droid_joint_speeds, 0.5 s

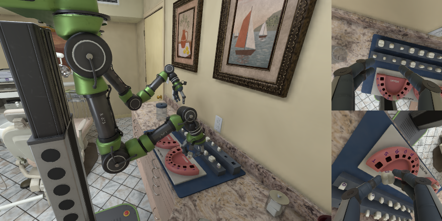R joints -2 -1 118 -15 -90 -135, 483 -200 130, -3 24 -97, -73 66 18, 21, tips 0 -18 144, 12 20 146, -12 20 146. L joints 9 27 103 45 -108 107, 635 223 267, 26 0 -97, 13 -99 4, 52, tips 0 35 145, 12 -34 147, -12 -34 147. Torso joints 721. Base. Camera 108 -760 634, 35 86 -37, 93 -38 1

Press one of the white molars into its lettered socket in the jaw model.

[-0.23, -0.05, 0.02, -0.21, 0.03, -0.36, 0.96, 0.000, 0.000, 0.000, 0.000, 0.000, 0.000, 0.000, 0.000, 0.000, 0.00, 0.00, 0.00, 0.00, 0.00, 0.00, 0.59, 0.000, 0.000, 0.000, 0.000, 0.000, 0.000, 0.000, 0.000, 0.000, 0.000, 0.000, 0.000, 0.000]
